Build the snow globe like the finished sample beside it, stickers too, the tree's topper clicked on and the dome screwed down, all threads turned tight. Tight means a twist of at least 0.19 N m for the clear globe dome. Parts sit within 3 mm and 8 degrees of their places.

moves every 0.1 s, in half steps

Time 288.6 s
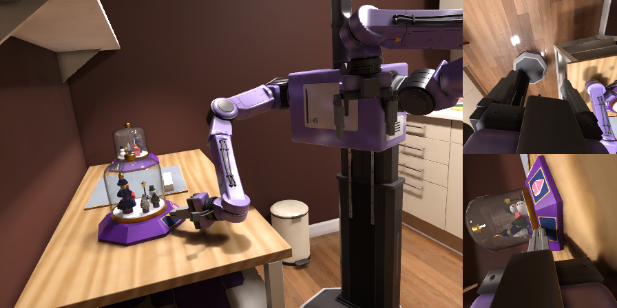C514 R441606486410519540518598492001e486538526 L566546427500600500400500510094e647504411

R494508503
R494512501498500496500
R496516502497500490500
R496518502493500485509
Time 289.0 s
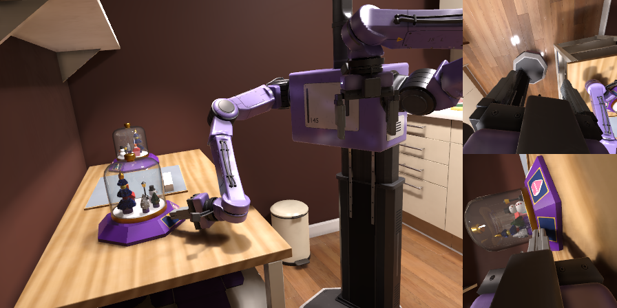C514 R441606486410520540518598492002e486539526 L567546427500600500400500510094e647504411

R496520502492500481509
R496518502492500479509
R496514504492500479509
R496514504490500479509
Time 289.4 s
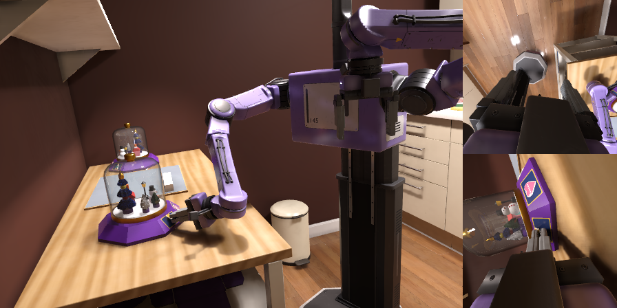C514 R441609486413529539527596488005e483539530 L566546427500600500400500510094e647504411

R496514504488500473509
R496514504485500467509
R496514504484500460509
R496514504482500458509
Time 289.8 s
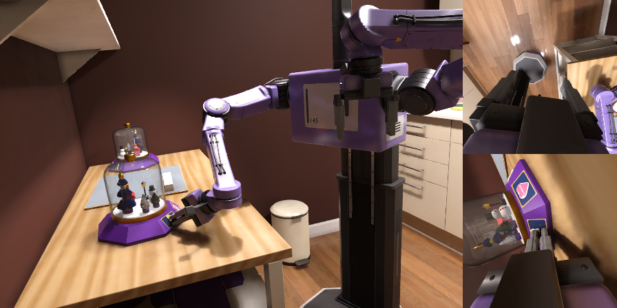C514 R441611486418545536541589482009e479539536 L566546427500600500400500510094e647504411

R489514505482502458509
R487512507483502462509
R489508505486500475497
hold
